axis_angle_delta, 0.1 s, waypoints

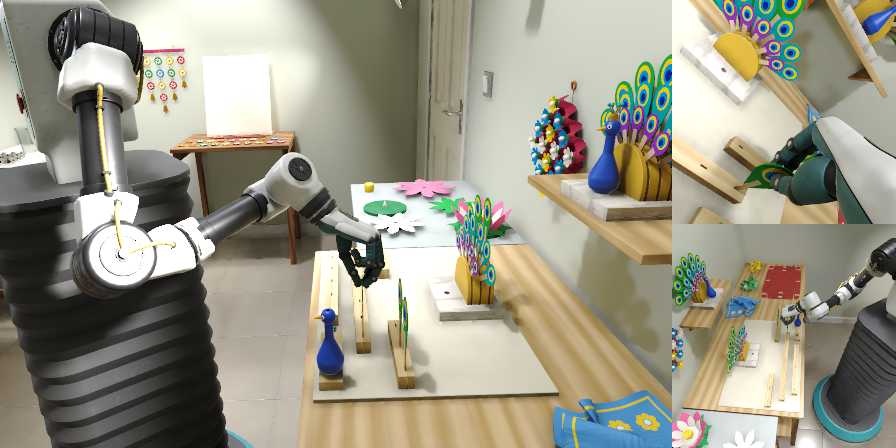R 328 -417 929, -5 -20 -98, 82 -56 7, 0, tips 15 39 125, 24 53 126, 6 53 126, -10 40 66, -21 39 59. Base. Camera -149 -1041 1332, 53 77 -35, 82 -57 -4

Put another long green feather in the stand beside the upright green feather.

position: 0.0 0.1 0.0; gripper: 0.0; thumb: 0.0 0.2 -0.1; index: 0.0 0.0 -0.1; middle: 0.0 0.0 -0.1; ring: 0.0 0.0 0.0; little: 0.0 0.0 0.0
base: 0.0 0.0 0.0
